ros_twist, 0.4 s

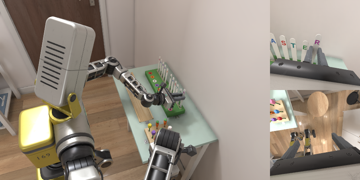R 298 -286 261, 0 0 -100, 0 -100 0, 110. L 632 84 133, 98 -7 -18, -7 -100 0, 17. Base. Camera 114 -502 947, 26 64 -72, 93 -37 1

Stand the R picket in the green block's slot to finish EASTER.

right_twist: {linear: {x: 0.000, y: 0.000, z: 0.000}, angular: {x: 0.00, y: 0.00, z: 0.00}}
right_gripper: {position: 0.110}
left_twist: {linear: {x: 0.001, y: 0.005, z: -0.017}, angular: {x: 0.01, y: 0.02, z: 0.00}}
left_gripper: {position: 0.000}
cmd_vel: {linear: {x: 0.000, y: 0.000}, angular: {z: 0.000}}
